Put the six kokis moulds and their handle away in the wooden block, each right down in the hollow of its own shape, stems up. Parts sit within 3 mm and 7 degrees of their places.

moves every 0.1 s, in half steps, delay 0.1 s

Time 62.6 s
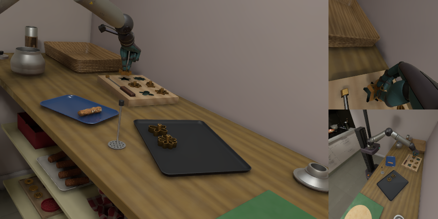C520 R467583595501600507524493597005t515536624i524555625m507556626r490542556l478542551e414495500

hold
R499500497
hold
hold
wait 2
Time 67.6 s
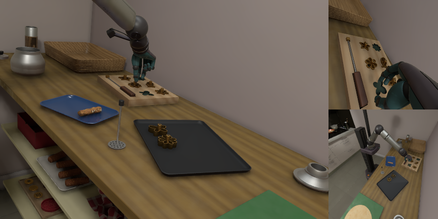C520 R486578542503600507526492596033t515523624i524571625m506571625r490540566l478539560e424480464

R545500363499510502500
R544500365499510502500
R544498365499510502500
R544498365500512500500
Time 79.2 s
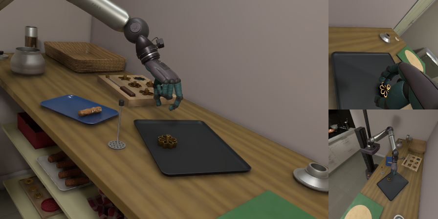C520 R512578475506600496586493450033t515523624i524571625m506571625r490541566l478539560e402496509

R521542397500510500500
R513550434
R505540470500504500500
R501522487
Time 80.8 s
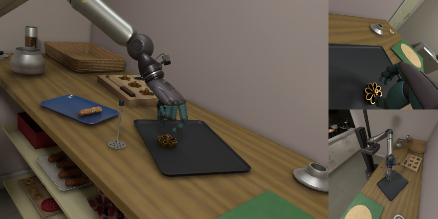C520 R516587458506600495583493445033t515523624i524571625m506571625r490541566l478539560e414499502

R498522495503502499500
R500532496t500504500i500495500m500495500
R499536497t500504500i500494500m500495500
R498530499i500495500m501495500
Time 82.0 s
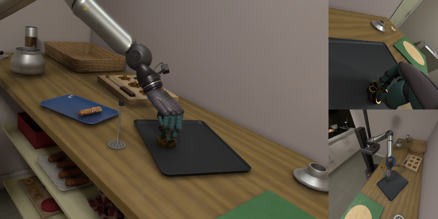C520 R516594458506600496582493444007t515533625i524555626m507556626r490541566l478539560e417502502

Rt501509497i499494498m499496497
R499494497t501507498i499496499r500500497l501501497
R498486499t501507498i499496499m500496499r500500497
R498466499t501508498l500500498
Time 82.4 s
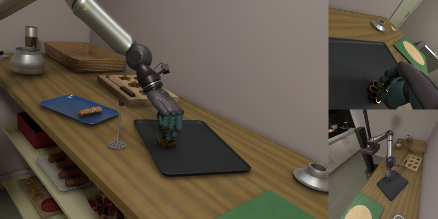C520 R516594458506600496582493444006t515534624i524554626m506556625r490541563l479540557e417502502

R498444506500498500500r500500497l500500498
R492424531500492500500i499495498l500500498
R487412561500486500500t501509497m500495497r500501497l500501498
R478424596500480500500t501510497l500501498
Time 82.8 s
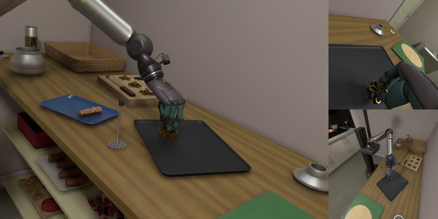C520 R515586460506600497584493446005t515534624i524553625m506556625r490541560l479540554e414498502

R473440618500476500500i499495498m500494497r500501497l500501498
R470464632500474500500t501511497m500495498l500501498
R469476636500474500500r500501498l500501498
R468488638500472500500e444502534
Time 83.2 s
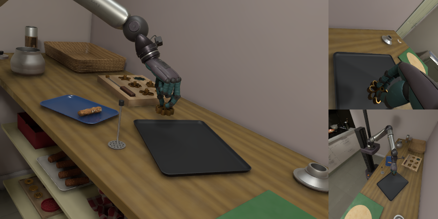C520 R511576479506600497590493457005t515535624i524553625m507556625r490542557l478541552e403492505

R467492640500470500500
R469496640502470501500
R469498640502470501500
R469500640502470501500
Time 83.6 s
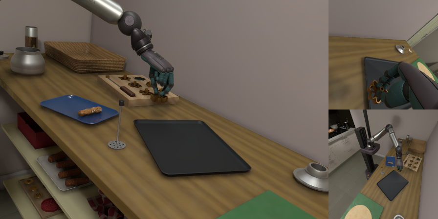C520 R506575503507600498596493473005t515535624i524553625m507556625r490542556l478542551e394492510

R467500640500468500500
R467500640500468500500
R468498638500468500500
R469498640502468501500
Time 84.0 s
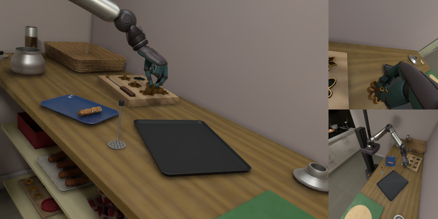C520 R501576526507600499599493490005t515535624i524553625m507556625r490542556l478542551e388493513

R470496638502468501500
R470498638502468501500e490526520
R470498638501470498500e494532521
R470498638501470498500e498536521
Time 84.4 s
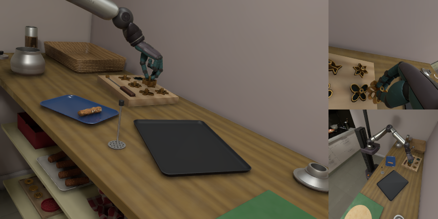C520 R496575549506600501599494508005t515535624i524553625m507556625r490542556l478542551e386495516

R467498640502470501500e505538519
R468498638502470501500e512542518
R470500638502470501500
R470502638503472499500
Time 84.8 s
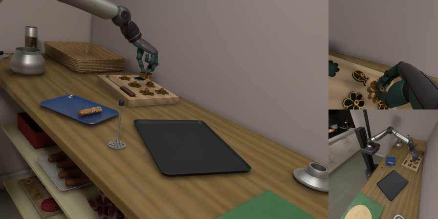C520 R490576572506600502597493525005t515535624i524553625m507556625r490542556l478542551e386502519

R470506638503474499500
R470516634502476501500
R471528624500478500500
R479542593500482500500
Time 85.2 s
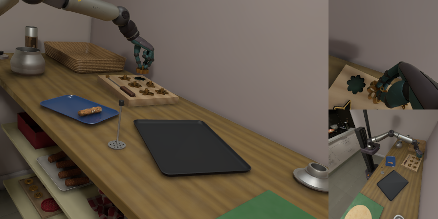C520 R485577596506600503592493539005t515535624i524553625m507556625r490542556l478542551e391512522

R486546559
R492536527502494501500
hold
R498504499
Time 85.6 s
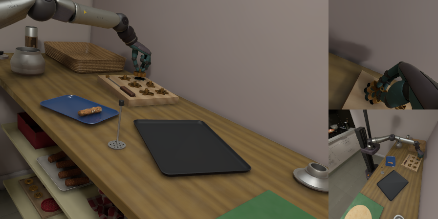C520 R483585606506600503589494544005t515535624i524553625m507556625r490542556l478542551e397524523

hold
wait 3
R500496496
R500496494t502511496i498495498m499494497
hold
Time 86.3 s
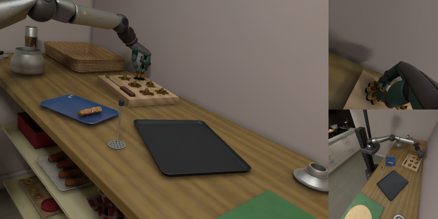C520 R483585606506600503589494545005t515535624i524553625m507556625r490542556l478542551e398525523

hold
hold
R500498496501498498500
R500502496501496498500
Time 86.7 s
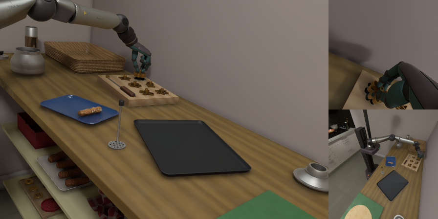C520 R483585606506600503589493545004t516535624i524554625m506556625r490542556l478542551e398525523

R499506497501492498500
R501510498501490498500
R501510498501488498500
R501510496
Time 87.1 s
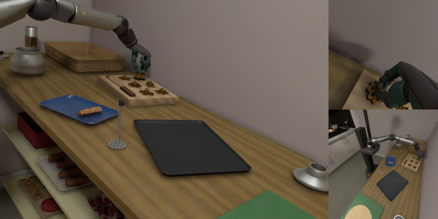C520 R483586606507600504587492548004t516535624i524554625m506556625r490542556l478542551e397524523

R501510496
R499510497
R500510496t500510497
R500510496
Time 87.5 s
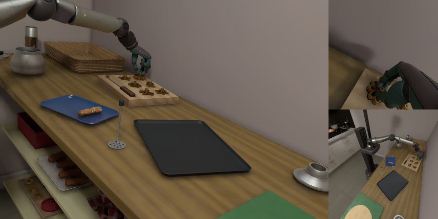C520 R483588606507600504586492551005t516535624i524554625m506555625r490542556l478542551e397524523

R500510496
R500510496
R499508497
R499506497
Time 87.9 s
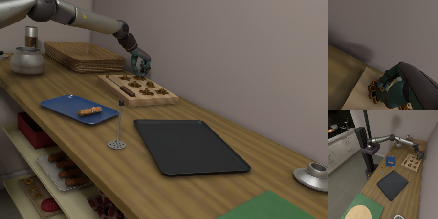C520 R483590606507600504586492551005t516535624i524553625m506555625r490542556l478542551e398525523

hold
hold
R500500496t500508498i499496499m500496498
Rt500503499i500499499m500499499
Rt500499500i500501500m500501500
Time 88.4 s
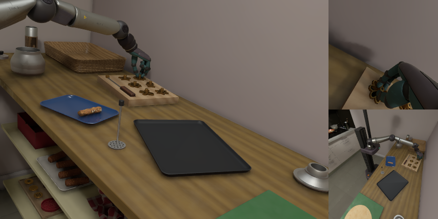C520 R483591606507600504586492551005t516535624i524553625m506555625r490542556l478542551e398526523

Rt500497500i500503500m500503500
Rt500494500i500505500m500505500
R499494497t500485500i500514500m500514500r500500503l501498504
R499472497t500483500i500515500r500499504l500499503
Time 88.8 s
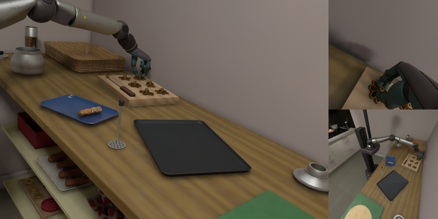C520 R483591606507600504586492551010t516533623i524557625m506559625r490542556l478542551e398526523

R498444495t499483501i500510500r500500505l501498506
R492404488t499496501m500502500r500499504l500499503
R483378476t500504501r500500503l500500503
R471366459t500507500l500500502e446392485
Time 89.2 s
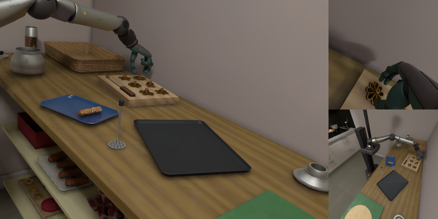C520 R483584606507600504586492551040t515516624i524571625m506571625r490542562l479540556e397521523

R460374444r500500502e431384480
R455396438e430394477
R460424444l501500501e441416475
R472456461r500499501e463448484
